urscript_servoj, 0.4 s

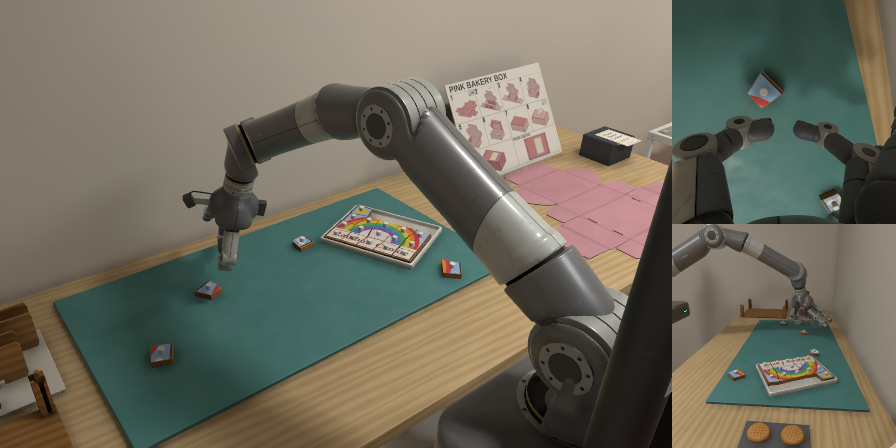R joints -7 52 3 66 -6 57 11, 806 149 85, 20 18 -96, 90 -41 11, 21, tips 0 -23 158, 30 125 157, 0 21 160, -30 122 159. Torso joints 770. Base. Camera -216 596 806, 70 -51 -51, -59 -81 0
servoj([-0.1165, 0.9131, 0.0438, 1.1460, -0.1077, 1.0013, 0.1951])
rq_move(220)
set_thumb([0.000, -0.023, 0.158])
set_index([0.030, 0.125, 0.157])
set_middle([0.000, 0.021, 0.160])
set_ring([-0.030, 0.122, 0.159])
set_torso([0.770])
set_base([0.000, 0.000, 0.0000])

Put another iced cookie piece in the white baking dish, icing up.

servoj([-0.1312, 0.9813, 0.1106, 1.1133, -0.1526, 0.9780, 0.1429])
set_index([0.030, 0.124, 0.157])
set_ring([-0.030, 0.126, 0.156])
set_base([0.000, 0.000, -0.0001])
